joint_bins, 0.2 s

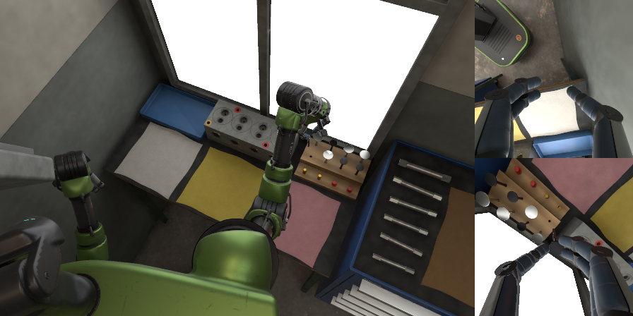R joints 21 28 108 -33 -106 -144, 546 -461 224, 0 -1 -100, -26 97 -1, 16, tips 0 -16 145, 12 16 146, -12 19 147. L joints 0 4 131 -25 -102 -153, 468 268 164, 0 0 -100, 76 64 0, 40, tips 0 29 146, 12 -28 147, -12 -28 147. Torso joints 598. Base. Camera -28 -263 1247, 44 4 -90, -6 -100 -7

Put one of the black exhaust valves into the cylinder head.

116 128 128 122 123 135 2 128 128 128 128 128 128 128 128 128 128 128 128 128 128 128 81 128 128 128 128 128 128 128 128 128 128 128 128 128
